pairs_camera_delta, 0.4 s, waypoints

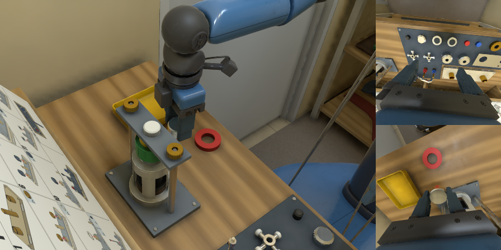R -19 0 829, -6 67 74, 47 67 -57, 40. L 303 140 604, -29 75 59, 54 64 -55, 94. Base. Camera 703, 6 -68 -73

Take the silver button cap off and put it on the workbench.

R: position x=-3 y=+42 z=+54 rotation rx=-0.2 ry=-0.2 rz=+0.2 grip=-11 | L: position x=+0 y=+0 z=+0 | base forward=+0 left=+0 turn_left=+0.0
